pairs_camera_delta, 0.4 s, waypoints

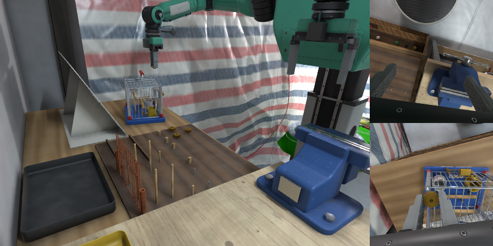R -140 -266 1084, -2 92 38, 45 35 -82, 24. L 311 -118 567, -2 92 39, 59 32 -74, 110. Base. Camera 387, 2 -92 -39

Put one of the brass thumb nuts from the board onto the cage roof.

R: position x=-3 y=+11 z=+11 rotation rx=+0.1 ry=-3.9 rz=-1.6 grip=-10 | L: position x=+0 y=+0 z=+0 | base forward=+0 left=+0 turn_left=+0.0
